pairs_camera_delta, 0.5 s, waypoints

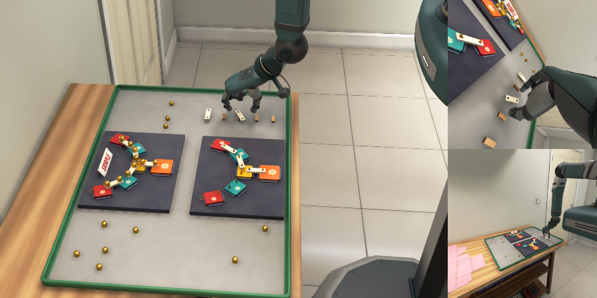R 44 -105 1491, 3 59 81, -99 -8 10, 29, tips 15 16 125, 15 77 126, 7 43 74. Base. Camera 945, -1 -75 -66

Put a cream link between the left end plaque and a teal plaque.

position x=+6 y=-2 z=-1 rotation rx=-20.1 ry=+17.6 rz=+26.6 grip=+1 thumb thumb_x=+1 thumb_y=+0 thumb_z=+0 index index_x=+0 index_y=+0 index_z=+0 middle middle_x=+0 middle_y=+0 middle_z=+0 | base forward=+0 left=+0 turn_left=+0.0
